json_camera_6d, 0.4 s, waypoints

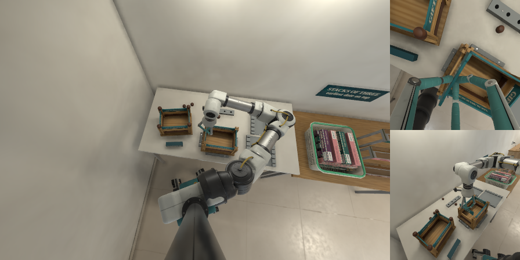R 81 5 1003, -1 38 93, 99 14 -4, 1, tips 0 -10 198, 4 4 198, -4 4 198. Base. Camera 1133, 0 -38 -92
{"arm": {"position": [0.081, 0.005, 1.003], "rotation": [0.150, -0.914, 0.376, 0.989, 0.145, -0.044], "gripper": 0.001, "thumb": [0.000, -0.010, 0.198], "index": [0.004, 0.004, 0.198], "middle": [-0.004, 0.004, 0.198]}, "base": [0.000, 0.000, 0.000]}

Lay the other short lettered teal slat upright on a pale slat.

{"arm": {"position": [0.079, 0.013, 1.019], "rotation": [0.150, -0.913, 0.380, 0.988, 0.148, -0.036], "gripper": 0.012, "thumb": [0.000, 0.005, 0.192], "index": [-0.013, -0.008, 0.189], "middle": [0.013, -0.008, 0.189]}, "base": [0.000, 0.000, 0.001]}
